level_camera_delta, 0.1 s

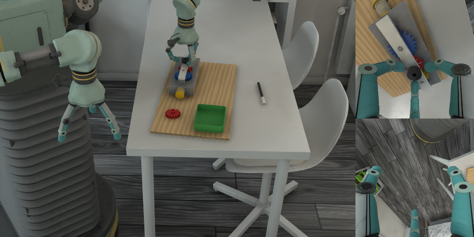R -225 812 1067, 0 100 0, 83 0 56, 142, tips 0 -82 147, 71 41 147, -71 41 147. L 34 946 1645, 0 100 0, -99 0 12, 44, tips 0 30 132, 26 -15 133, -26 -15 133. Camera 1030, 0 59 81, 100 -1 0

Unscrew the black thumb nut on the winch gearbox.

R500500500 L500502500500500500501t500500500i501500499m499500499
